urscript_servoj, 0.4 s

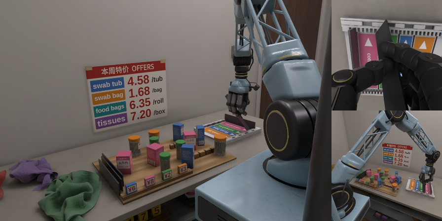R joints 32 38 -17 93 13 51 -140, 576 -491 127, -1 1 -100, 6 100 1, 0, tips 0 -2 170, 30 -4 172, 0 18 181, -30 8 177. Torso joints 498. Camera -157 551 499, 76 -58 -28, -61 -79 -4
servoj([0.5546, 0.6673, -0.2928, 1.6272, 0.2328, 0.8928, -2.4450])
rq_move(255)
set_thumb([0.000, -0.002, 0.170])
set_index([0.030, -0.004, 0.172])
set_middle([0.000, 0.018, 0.181])
set_ring([-0.030, 0.008, 0.177])
set_torso([0.498])

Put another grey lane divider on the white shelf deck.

servoj([0.5511, 0.7212, -0.2785, 1.5564, 0.2436, 0.9092, -2.4085])
set_thumb([0.000, 0.008, 0.165])
set_index([0.030, -0.003, 0.172])
set_middle([0.000, -0.003, 0.173])
set_ring([-0.030, -0.002, 0.172])
